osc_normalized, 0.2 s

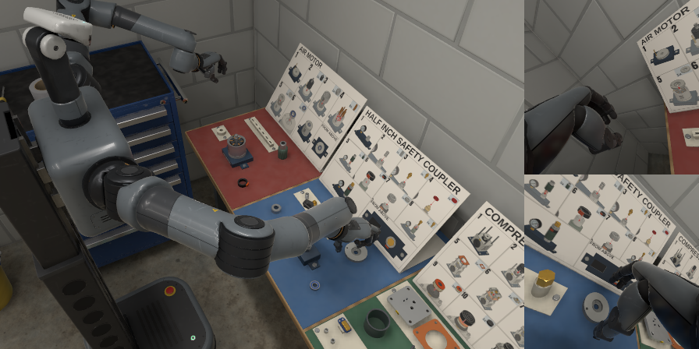R 607 -391 889, 17 -3 -98, 96 -23 17, 81, tips 17 -2 123, 28 95 125, 6 95 125, -13 40 67. L 590 406 1013, 33 17 -93, -81 -45 -37, 26, tips 17 -26 123, 25 -68 124, 6 -68 124, -13 -41 67. Base. Camera 28 -845 1861, 36 60 -71, 86 -52 0

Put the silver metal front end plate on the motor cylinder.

[0.016, -0.004, -0.038, 0.011, 0.076, 0.003, -0.68, 0.000, 0.000, 0.000, 0.000, 0.000, 0.000, 0.000, 0.000, 0.000, 0.000, 0.000, 0.000, 0.000, 0.000, 0.000, 0.000, 0.000, 0.000, 0.45, 0.000, 0.000, 0.000, 0.000, 0.000, 0.000, 0.000, 0.000, 0.000, 0.000, 0.000, 0.000, 0.000, 0.000, 0.000]
